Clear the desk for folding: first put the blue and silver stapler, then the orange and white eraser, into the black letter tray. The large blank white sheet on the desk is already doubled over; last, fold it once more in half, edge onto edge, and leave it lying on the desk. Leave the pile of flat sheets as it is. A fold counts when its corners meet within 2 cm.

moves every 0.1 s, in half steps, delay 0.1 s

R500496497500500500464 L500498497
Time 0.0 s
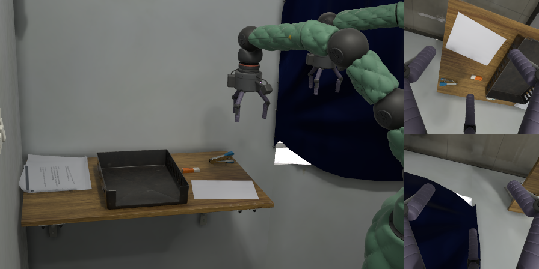C517 R611609747500600500451500413102e685539701 L538615671500600500451500413102e594548603

R491504497
R475514497501502501500
R446532498501504504500 L503496497
R419548497501508507500
R398562495501510507500
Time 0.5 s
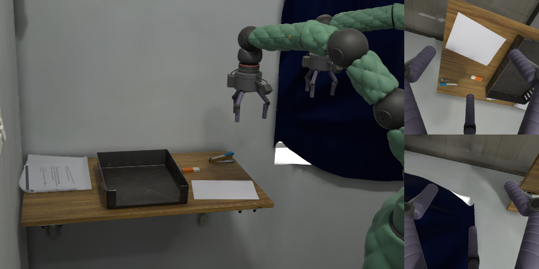C517 R606613747499600500449500414089e682540702 L538616671500600500451500413102e594548603

R384570496503510508500
R378574496503510508500 L500498497
R375576496503512511500
R375578496503512511500
R375578496503512511500
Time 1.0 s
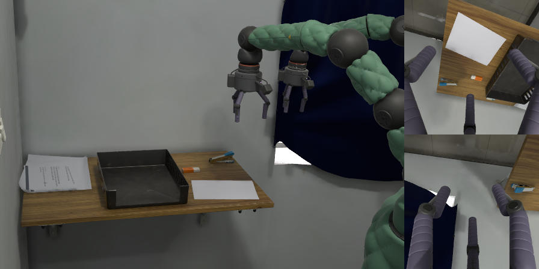C517 R582627746494600502443498418066e665547707 L538616671500600500451500413102e594548603

R373578496503510511500
R373578496503510511500
R374578497503512511500
R374578497503512511500
R374576497503512511500
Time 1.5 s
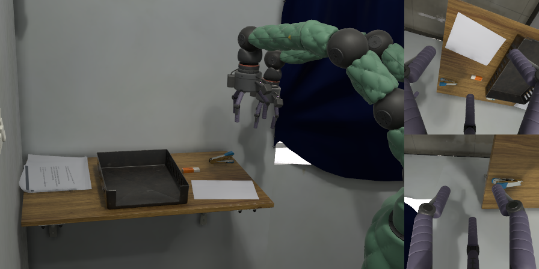C517 R557643746488599503437495422066e645560710 L538616670500600500451500413102e594548603

R374576497503512511500
R381572496504510510500
R391568497504510510500
R412554498503508508500
R438538498
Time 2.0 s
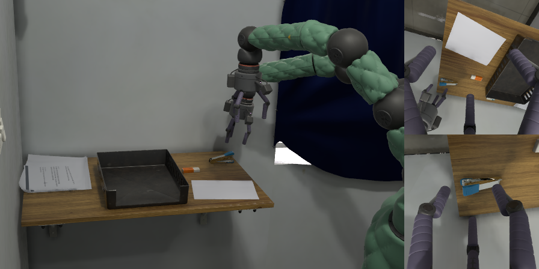C517 R533658746483598506432493427066e626580709 L538616670500600500451500413102e594548603

R463520498
R483508497501502504500
hold
hold
hold
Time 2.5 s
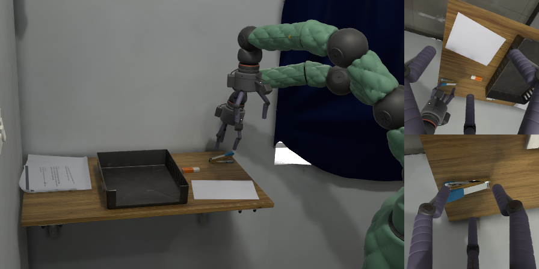C517 R527663745480598507431491428066e619589708 L538616670500600500451500413102e594548603

hold
hold
hold
R504492499
hold
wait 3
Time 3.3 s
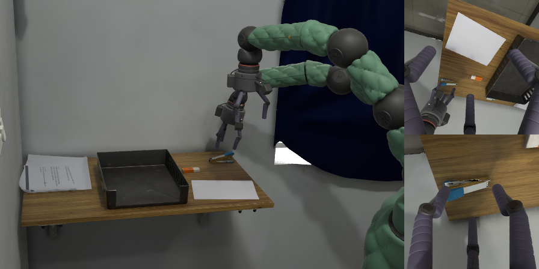C517 R527662745480598507431491429066e619589708 L538616670500600500451500413102e594548603

R501516496500498500500
R500538494500496500500
R499556496
R494562497
R492558500
R494550500
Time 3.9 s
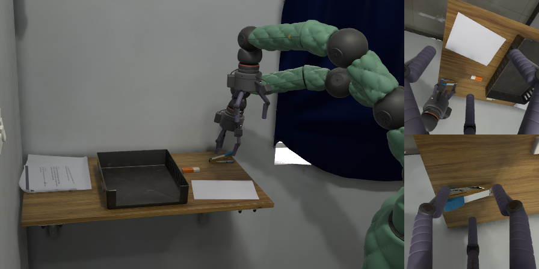C517 R526669745480598507432491427066e618593708 L538616670500600500451500413102e594548603

R496532501
hold
hold
R503500497500500500460
R503498497500500500460
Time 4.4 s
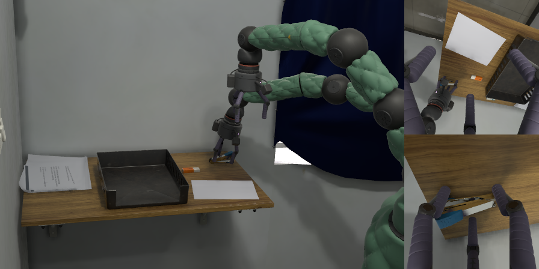C517 R525676745480598507432491427066e616598708 L538616670500600500451500413102e594548603

R503498497500500500460
R503496497500500500460
R504496499500500500462
hold
hold
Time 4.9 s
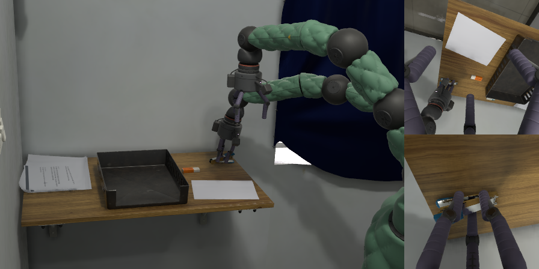C517 R525677745480598507432491427026e616598708 L538616670500600500451500413102e594548603

hold
hold
hold
R501478493
R501460484500504500500
R497456466497516500500
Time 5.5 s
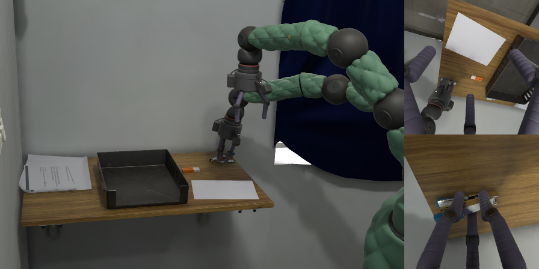C517 R525676745480598507432491427024e616596708 L538616670500600500451500413102e594548603

R497466446494530500500
R494480429492540500500
R492490419492546500500
R492492414489548500500
R492496411489548500500
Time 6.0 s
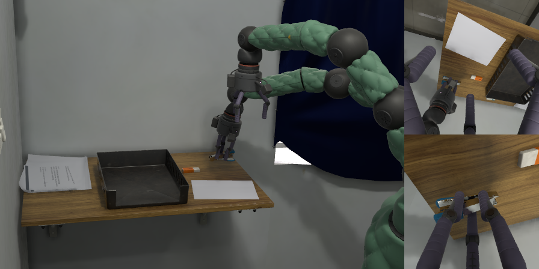C517 R523671735481598507419489442024e616591704 L538616670500600500451500413102e594548603

R492496414489548500500
R493500418492546500500
R494508432492538500500
R497518449494526500500
R498526470
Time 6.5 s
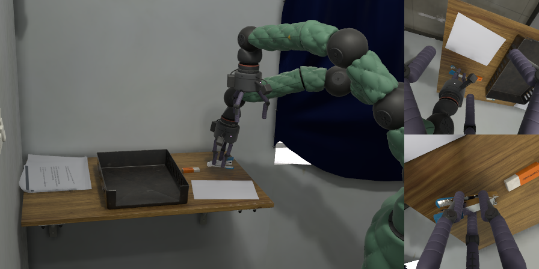C517 R521671719483598506405486471024e615588697 L538616670500600500451500413102e594548603

R503530486497508500500
R503522494
hold
hold
hold
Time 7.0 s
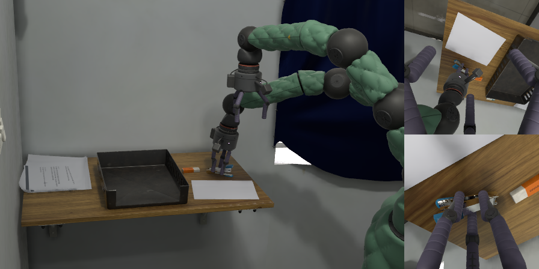C517 R521676715484599505404485478024e614590696 L538616670500600500451500413102e594548603

hold
hold
hold
R503500500
hold
hold
R503500500500500500529
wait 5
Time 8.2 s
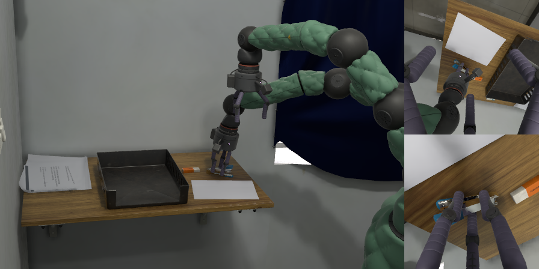C517 R521677715484599505404485478032e614590696 L538616670500600500451500413102e594548603

hold
hold
hold
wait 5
R506472497
R513446496 L503498500500498500464
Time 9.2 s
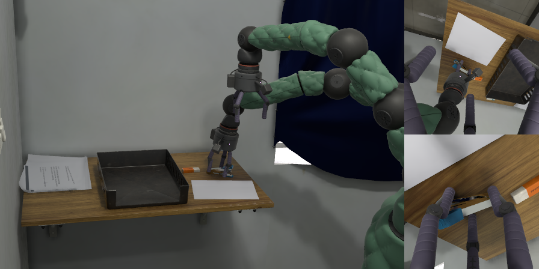C517 R521677715484599505404485478054e614590696 L538616670500600500451500413102e594548603

R525412500500502500500 L501502504501494501500
R543396508499506499500 L499510513503486503500
R570406526496516496500 L496522524504476504500
R595430546491528492500 L492534534506468506500
R618456562489538489500 L491540541507460504500
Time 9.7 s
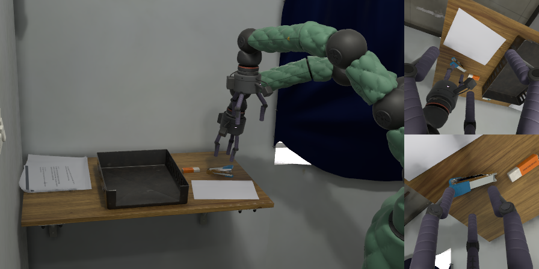C517 R530660718485599504402486486054e623576698 L537619673498600502461501408078e594549605

R627470571487542487500 L489544545509456506500
R632476574487544487500 L488546547509454506500
R632478574486544486500 L488546544509452506500
R634478575487544485500 L488548544509452506500
R631478575487544485500 L486548545509452508500
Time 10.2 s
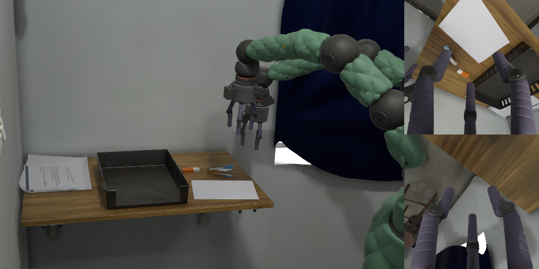C517 R553656732493600499401493513054e635567706 L534627682495600505488505401066e592553609

R625480569489542486500 L486546545509454508500
R615480562489538489500 L488546547510454507500
R591484550491530492500 L488546544509454506500
R567488535493522493500 L488548544509452506500
R538492518 L486546545510452507500
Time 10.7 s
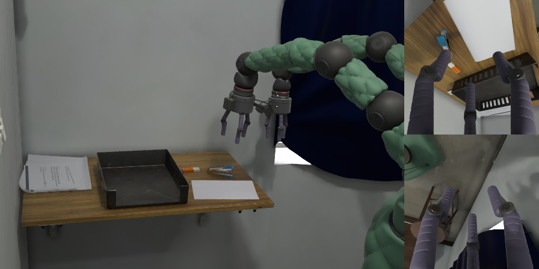C517 R575652745499600492407502538054e649562713 L532637691488599508520510402066e590558616

R520494508 L485546544510452507500
L486546543510454507500
L486548543509454506500
L486548543507454507500
L486548545507454507500
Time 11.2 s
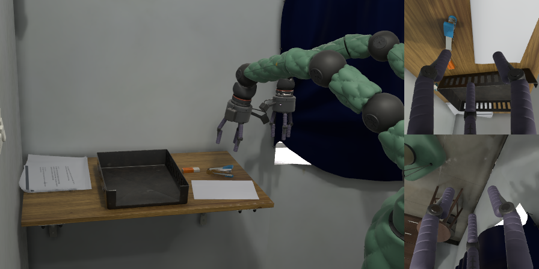C517 R579652747501600491409505541054e652561714 L529647700481598508550517415066e588565624

L485556552506464506500
L484564560506476503500
L484562554
L488550544
L493530524
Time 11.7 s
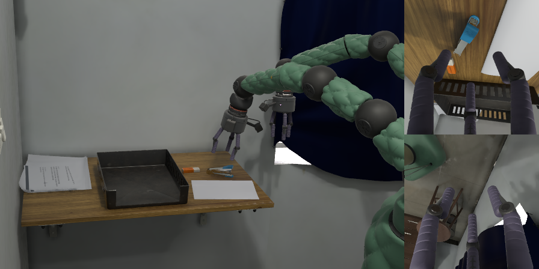C517 R579652747501600491409505541054e652561714 L525660712478597507565520427066e586578635

L497514511
hold
hold
hold
hold
hold
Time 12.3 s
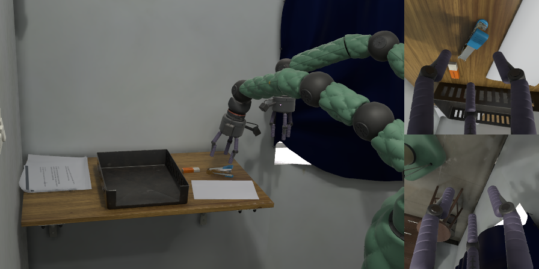C517 R579652747501600491409505541054e652561714 L524663714477597507565521427066e586583638

hold
R499496496 L503492494
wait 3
L501496496
hold
hold
L494516497500496500500
L489536500500492500500
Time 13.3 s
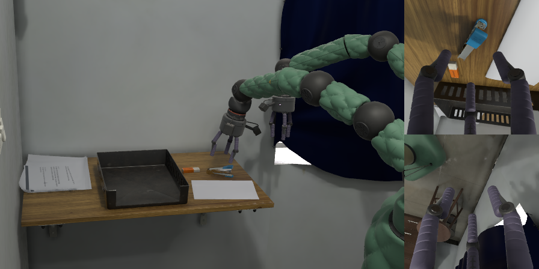C517 R578652747501600491409505541054e652561714 L524662714477597507565521427066e586582638

L484554502500490500500
L483560503
L484558502
L487550499
L491532497
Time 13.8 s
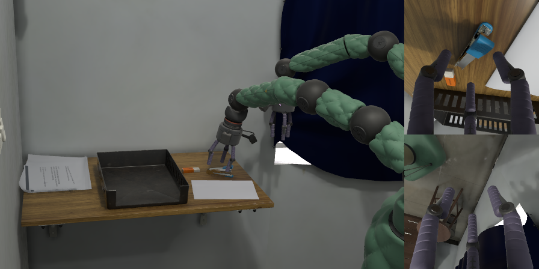C517 R578652747501600491409505541054e652561714 L521673715477597506569520430066e583591641

hold
hold
L501498499501500501460
L501498499501500501460
L501498499500500500460
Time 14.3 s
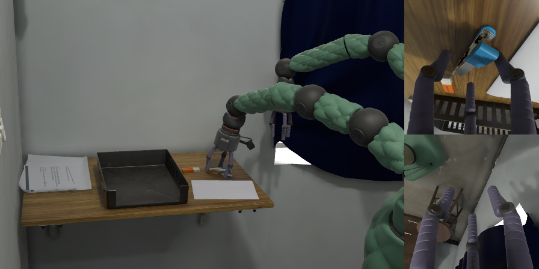C517 R578652747501600491409505541054e652561714 L520676715477597506569521430066e583593641

L501496496500500500460
L501496496500500500460
L501496496500500500477
hold
hold
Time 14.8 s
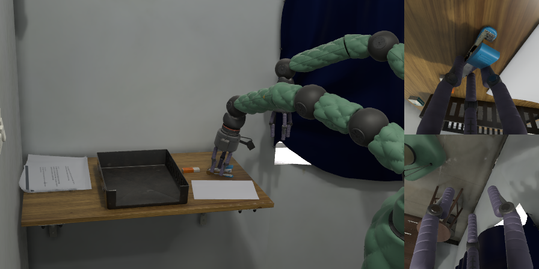C517 R578652747501600491409505541054e652561714 L520676715477597506569521430025e583593641

hold
hold
L507476496
L511452494
L520416491
L521392484
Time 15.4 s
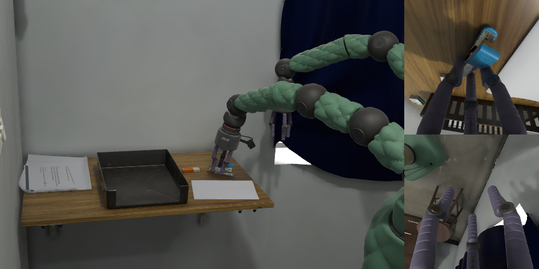C517 R578652747501600491409505541054e652561714 L521674715477597506569521430024e583591641

L507382467
L482388449500500500500
L453418428
L426448413501500501500
L410474403
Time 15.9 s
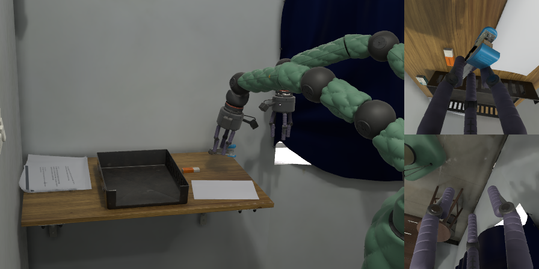C517 R578652747501600491409505541054e652561714 L520654708476597507568521430024e585578634

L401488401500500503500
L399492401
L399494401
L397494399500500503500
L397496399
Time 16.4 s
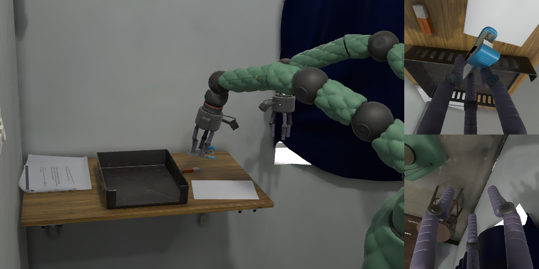C517 R578652747501600491409505541054e652561714 L501651690476597507568522430024e577578623

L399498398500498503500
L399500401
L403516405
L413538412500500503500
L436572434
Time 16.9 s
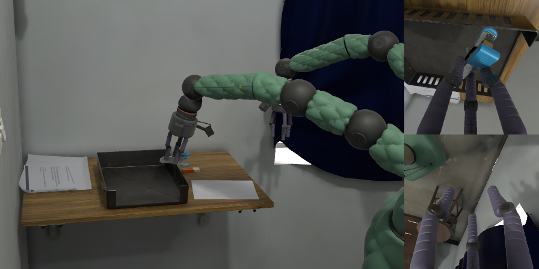C517 R578652747501600491409505541054e652561714 L480652670475596507568523431024e568586616

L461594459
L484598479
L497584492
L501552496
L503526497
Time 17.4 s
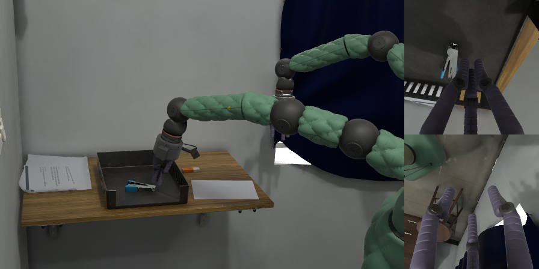C517 R578652747501600491409505541054e652561714 L472668662474596507568523431009e563597614

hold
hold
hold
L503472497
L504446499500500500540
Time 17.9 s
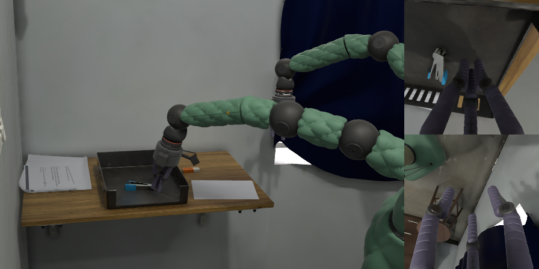C517 R578652747501600491409505541054e652561714 L472672662474596507568523431009e563598614

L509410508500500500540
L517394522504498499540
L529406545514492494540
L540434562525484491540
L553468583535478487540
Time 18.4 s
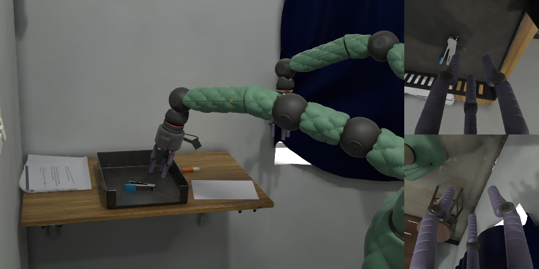C517 R578652747501600491409505541054e652561714 L473657665474596509569525432045e565593615

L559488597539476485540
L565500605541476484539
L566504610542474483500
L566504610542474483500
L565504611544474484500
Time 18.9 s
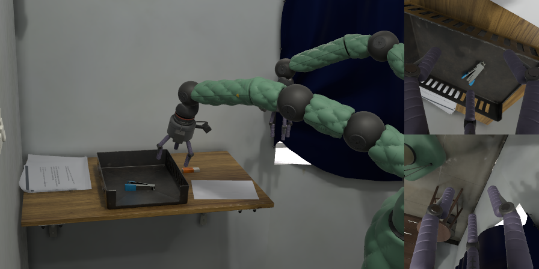C517 R578652747501600491409505541054e652561714 L484654684480594529581532451091e568587616

L565504611542474485500
L565506608542474485500
L556508600542476485500
L545512586539478485500
L525524561528484488500
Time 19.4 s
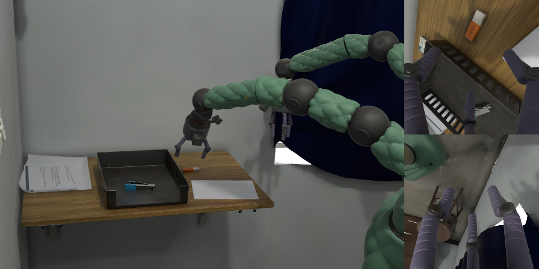C517 R578652747501600491409505541054e652561714 L496656706482584551591534476091e572584619

L507532538517490494500
L500528520
hold
hold
hold
